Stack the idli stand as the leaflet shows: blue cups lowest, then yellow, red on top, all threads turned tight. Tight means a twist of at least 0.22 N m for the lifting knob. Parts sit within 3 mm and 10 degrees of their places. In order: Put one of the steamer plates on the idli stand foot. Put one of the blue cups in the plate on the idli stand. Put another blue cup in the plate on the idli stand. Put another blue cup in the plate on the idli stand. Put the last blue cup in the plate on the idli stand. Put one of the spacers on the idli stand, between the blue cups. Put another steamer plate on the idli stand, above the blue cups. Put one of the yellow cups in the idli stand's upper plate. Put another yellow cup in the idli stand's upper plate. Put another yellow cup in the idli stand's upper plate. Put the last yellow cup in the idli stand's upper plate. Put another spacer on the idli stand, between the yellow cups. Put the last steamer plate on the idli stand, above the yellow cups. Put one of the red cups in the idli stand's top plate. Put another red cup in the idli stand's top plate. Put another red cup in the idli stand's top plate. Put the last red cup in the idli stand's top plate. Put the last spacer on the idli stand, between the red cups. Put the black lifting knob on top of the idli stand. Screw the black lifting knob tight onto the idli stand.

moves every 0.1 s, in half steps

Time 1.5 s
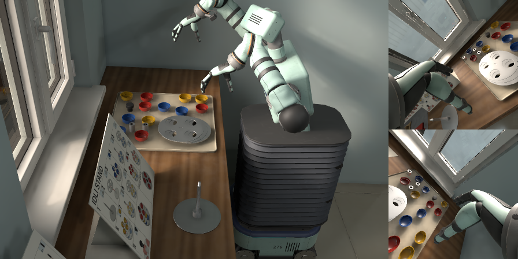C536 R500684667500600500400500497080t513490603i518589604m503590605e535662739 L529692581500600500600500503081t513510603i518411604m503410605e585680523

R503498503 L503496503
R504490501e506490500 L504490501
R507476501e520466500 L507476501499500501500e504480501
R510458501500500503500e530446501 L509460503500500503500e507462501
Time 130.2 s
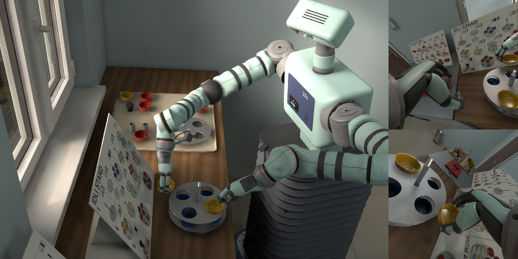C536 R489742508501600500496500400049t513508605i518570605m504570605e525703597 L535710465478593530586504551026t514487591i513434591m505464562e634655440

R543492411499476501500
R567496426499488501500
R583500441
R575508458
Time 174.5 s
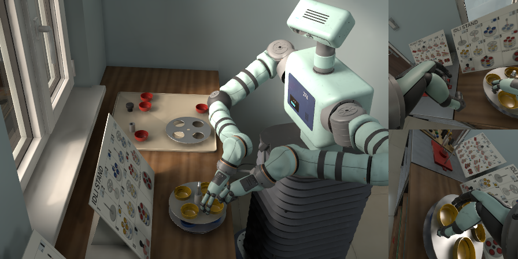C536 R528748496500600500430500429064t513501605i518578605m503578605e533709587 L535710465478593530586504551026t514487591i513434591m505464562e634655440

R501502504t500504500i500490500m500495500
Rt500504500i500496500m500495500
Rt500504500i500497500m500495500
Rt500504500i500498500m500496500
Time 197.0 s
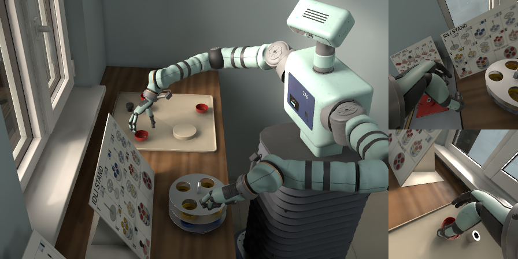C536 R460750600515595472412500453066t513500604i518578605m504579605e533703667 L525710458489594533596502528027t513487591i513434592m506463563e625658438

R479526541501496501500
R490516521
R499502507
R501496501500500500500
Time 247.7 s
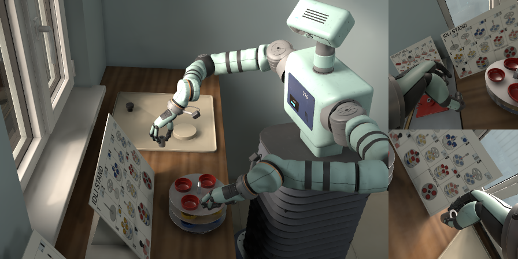C536 R484731555500600500408500460016t513525604i518553605m503556605e520699640 L525711458489594533596502528027t513487591i513434592m506463563e625658438

R553468409499504501500
R554468410499506501500
R554470410499506499500
R554468410499504499500
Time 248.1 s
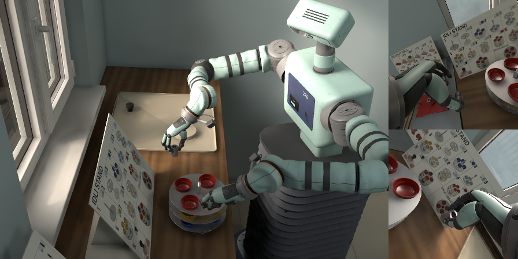C536 R496725535500600500407500464016t513525604i518553605m503556605e517695620 L525711458489594533596502528027t513487591i513434592m506463563e625658438

R553468412500504500500
R553468412500506500500
R553470412499506501500
R553474412499504501500
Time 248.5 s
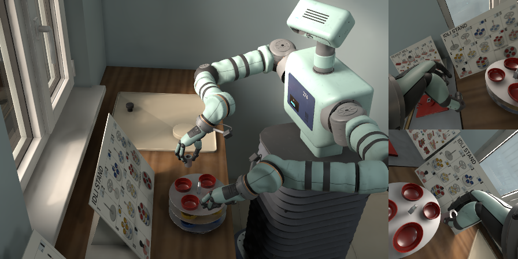C536 R507719514500600500405500468016t513525604i518553605m503556605e520689598 L525711458489594533596502528027t513487591i513434592m506463563e625658438

R552484416499504501500
R539502437
R525518463497502500500
R513516484m500495498
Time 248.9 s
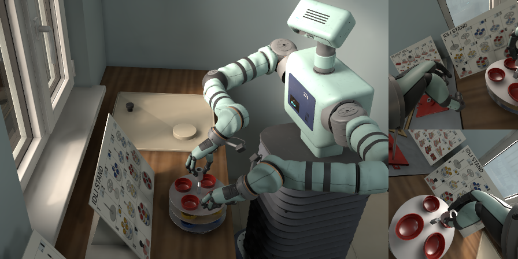C536 R515721502500600500405500470016t513525604i518553605m503556605e527686584 L525711458489594533596502528027t513487591i513434592m506463563e625658438

Rt500507498i499496499
Rt500506498i500497499
Rt500506499m501496499
hold
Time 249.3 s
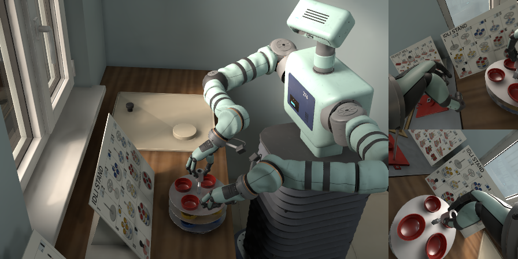C536 R515721502500600499405500470016t513524604i518552605m503555605e527687583 L525711458489594533596502528027t513487591i513434592m506463563e625658438

hold
hold
hold
R501496507t501508498
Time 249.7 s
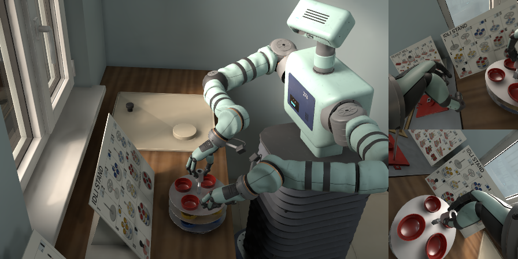C536 R515721502500600499405500470017t513524605i518552605m504555605e527687583 L525711458489594533596502528027t513487591i513434592m506463563e625658438

hold
R501498504
Rm500496498
hold
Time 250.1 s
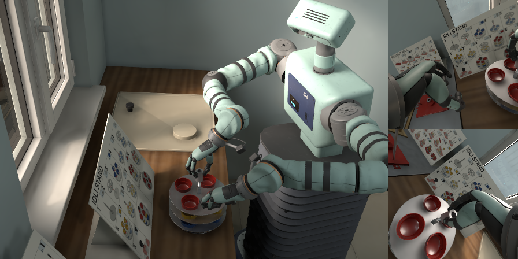C536 R515721502500600499405500470016t513525605i518553605m504555605e527687584 L525711458489594533596502528027t513487591i513434592m506463563e625658438

R501496501503500500500
R504502499506500500500
R506508497510500501500
R504516499t500509498
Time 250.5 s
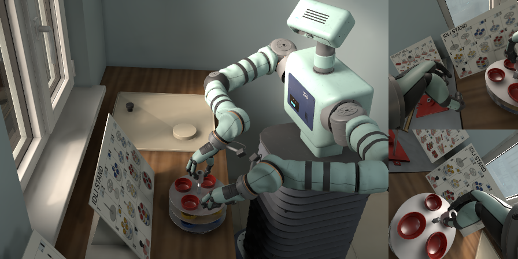C536 R515722502500600504405501470016t513525605i518553605m503555605e529687582 L525711458489594533596502528027t513487591i513434592m506463563e625658438

R503522500i499496499
R501526501t500509497
R501526504
R501528504
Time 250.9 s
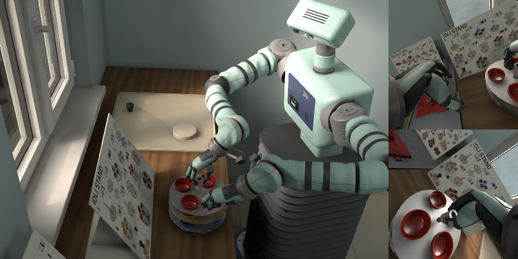C536 R515728501500600505405501470016t513525604i518553605m503555605e529690581 L525711458489594533596502528027t513487591i513434592m506463563e625658438

R503532503
R503526503
R501516501t500506498i500496499
R501508501t500502500i500499500m500499500
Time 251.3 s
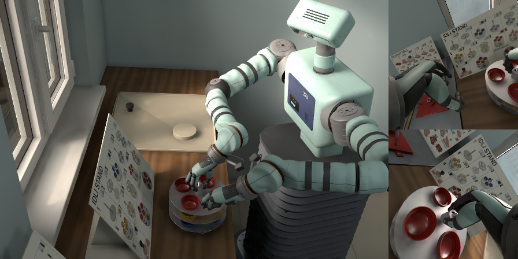C536 R515735501500600505405501470016t513525604i518553605m503555605e530693582 L525711458489594533596502528027t513487591i513434592m506463563e625658438

R501502504t500499500i500501500m500501500
Rt500499500i500502500m500502500
Rt500499500i500503500m500502500
Rt500498500i500503500m500503500
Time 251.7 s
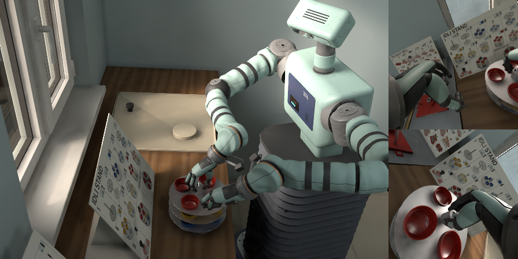C536 R515735501500600505405501470020t513523604i518555605m503557605e530694582 L525711458489594533596502528027t513487591i513434592m506463563e625658438

R501494501t500494500i500506500m500506500
R503476503i500506500m500504500
R503458503
R503468503m500501500
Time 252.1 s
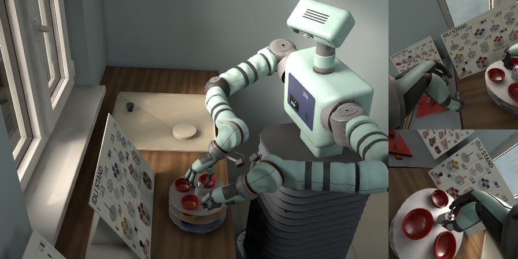C536 R515730501500600504405501470031t513518604i518561605m503562605e530692581 L525711458489594533596502528027t513487591i513434592m506463563e625658438

Rt500499500
Rt500499500
R500496503
R500494506t500497500i500503500m500503500
R493488524t500493500i500507500m500506500
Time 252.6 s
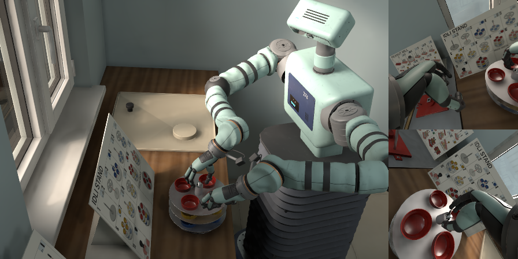C536 R515730501500600505405501470033t513517604i518562605m503563605e529691582 L525711458489594533596502528027t513487591i513434592m506463563e625658438

R482482547m500506500
R470488571
R460500589
R457508598500502500500
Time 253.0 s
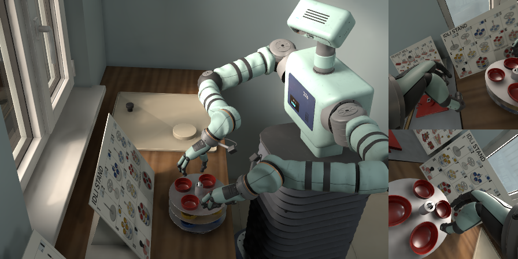C536 R508728515499600504405500470045t513511604i518568605m503568605e522692595 L525711458489594533596502528027t513487591i513434592m506463563e625658438

R457512598
R457512598
R457512598
R457512598
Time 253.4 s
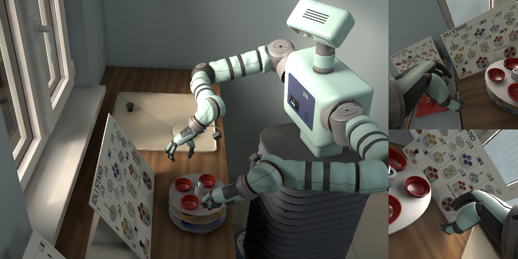C536 R498731536499600504404500471045t513510604i518568605m503569605e518696616 L525711458489594533596502528027t513487591i513434592m506463563e625658438

R457514598499500499500
R457512598
R458512597
R458512597
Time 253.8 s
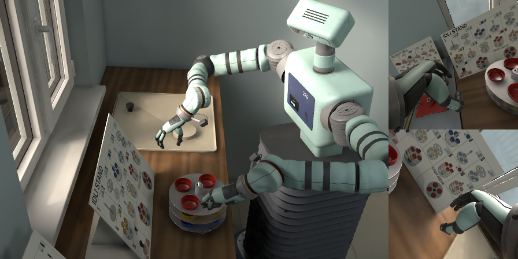C536 R488735557500600503404500471045t513510604i518568605m503569605e519698637 L525711458489594533596502528027t513487591i513434592m506463563e625658438

R458512597500502500500
R456512597
R457512598
R458512597
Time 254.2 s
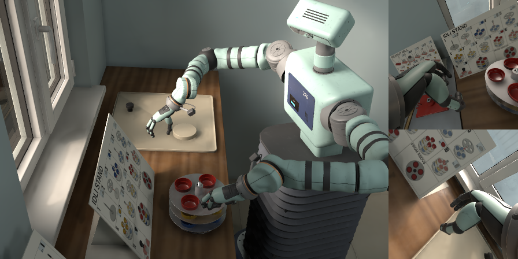C536 R479738575500600503404501471045t513510604i518568605m503569605e524698655 L525711458489594533596502528027t513487591i513434592m506463563e625658438

R458512597
R458512597
R458512597
R457512595497500500500
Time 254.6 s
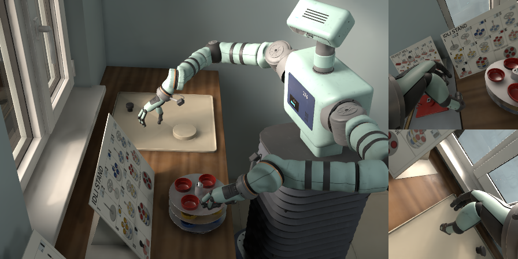C536 R469741596500600503404501471045t513510604i518568605m503569605e531695667 L525710458489594533596502528027t513487591i513434592m506463563e625658438

R457512595
R458510597e520486528
R460510595e516486521
R460512595
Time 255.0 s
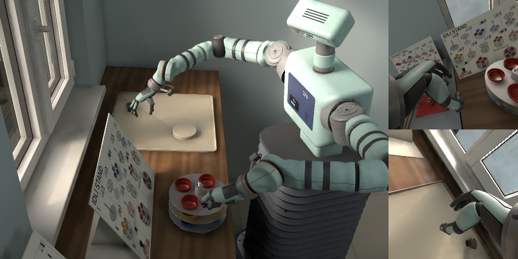C536 R458744619500600501404501471045t513510604i518568605m503569605e536692675 L525710458489594533596502528027t513487591i513434592m506463563e625658438

R457512595499502501500
R457512595
R458512594
R460514592
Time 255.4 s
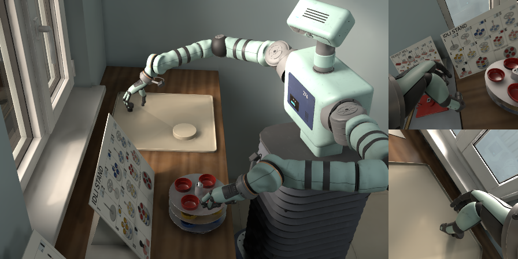C536 R448748640500600500404500472045t513510604i518568605m503569605e537693676 L525710458489594533596502528027t513487591i513434592m506463563e625658438

R461516588
R470520571
R481522548
R492514523
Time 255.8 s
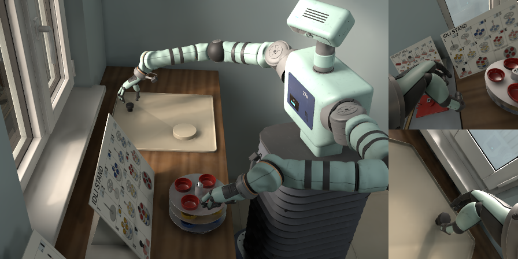C536 R440753656500600500404500472045t513510604i518568605m503569605e534697671 L525710458489594533596502528027t513487591i513434592m506463563e625658438

R499502504
hold
hold
R503496500
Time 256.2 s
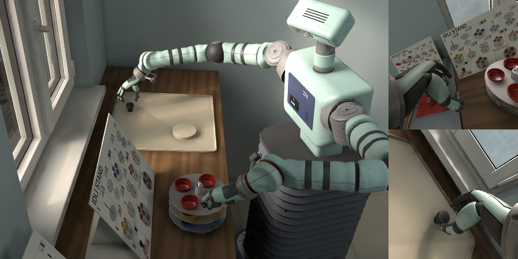C536 R440753657500600501404500472045t513510604i518568605m503569605e534697670 L525710458489594533596502528027t513487591i513434592m506463563e625658438

hold
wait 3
R503496497
R504496496
hold
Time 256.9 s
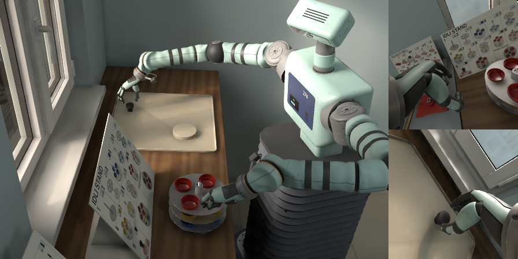C536 R440753656500600501404500472045t513510604i518568605m503569605e534697670 L525710458489594533596502528027t513487591i513434592m506463563e625658438

hold
R503508500
R503522500497500500500
R501526499
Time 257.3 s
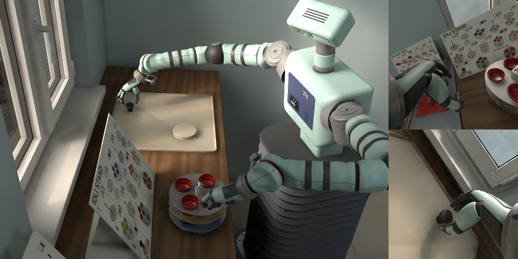C536 R440757656500600499404500472045t513510604i518568605m503569605e534699669 L525710458489594533596502528027t513487591i513434592m506463563e625658438

R501522499t500504500i500497500m500497500
R503512500t500506500i500495500m500492500
Rm500490500
R503498500t500505500i500495500m500495500
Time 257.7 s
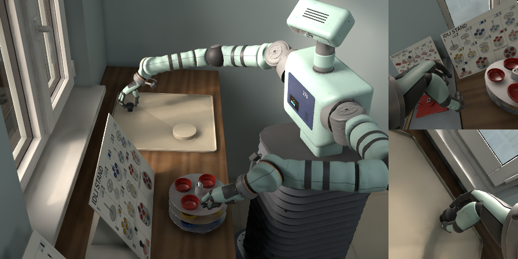C536 R440760656500600499404500472036t513515604i518564605m503562605e533701668 L525710458489594533596502528027t513487591i513434592m506463563e625658438

Rt500504500i500496500m500496500
Rt500501500i500496500m501500500
Rt500498500i500496500
Rt500506499m500498499
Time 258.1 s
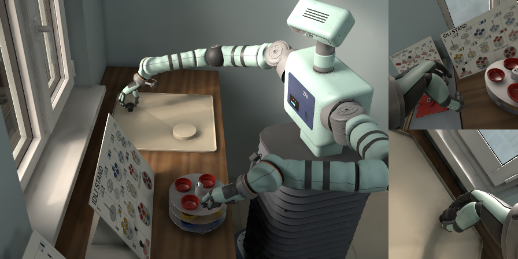C536 R440760656500600499404500472032t513516604i518560605m504561605e533701668 L525710458489594533596502528027t513487591i513434592m506463563e625658438

R503496500t501515497i499493499m500495499
R503492500
R503490500t501515497i500492498m500494499
R503490500m500493498
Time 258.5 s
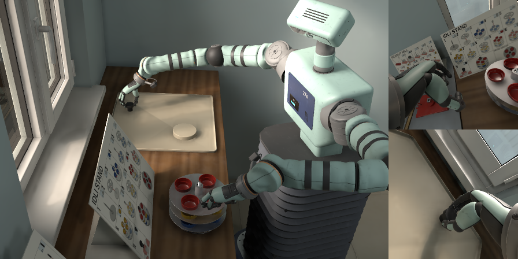C536 R440759656500600499404500472029t513518604i518560605m504560605e533701668 L525710458489594533596502528027t513487591i513434592m506463563e625658438

R503494500i500491498
hold
hold
R507472490500498500500
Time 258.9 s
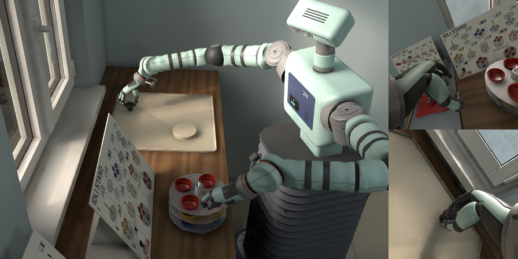C536 R440758656500600499404500472029t513518604i518559605m503560605e533700668 L525711458489594533596502528027t513487591i513434592m506463563e625658438

R513448476500494500500
R526442450500486500500t501515497
R539448426500478500500t501517496i499490498m500493498
R546460410500476500500t501519495i499489497m500492498
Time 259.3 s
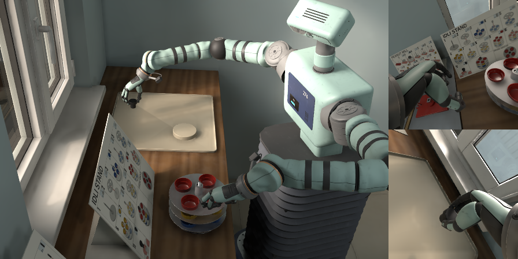C536 R446747643499600500408499460028t513518604i518559605m503559605e536695674 L525710458489594533596502528027t513487591i513434592m506463563e625658438

R547468403499476499500t501520495i499488497
R547474403499474499500t501519495e497486503
R547474403499474499500i500489497
R549474402499474499500t501518495i500490497
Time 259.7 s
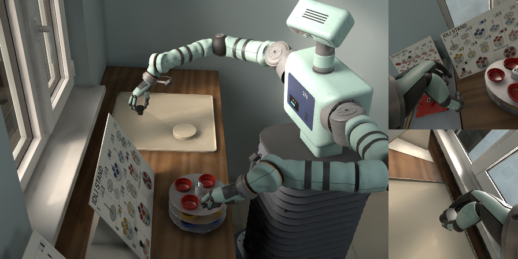C536 R456742622500600500417500444028t513518604i518559605m503559605e537692676 L525711458489594533596502528027t513487591i513434592m506463563e625658438

R549472402499474499500t501517496
R549474402499474499500t501516496i500491498m501493498
R547474401499474499500
R546474402499474499500
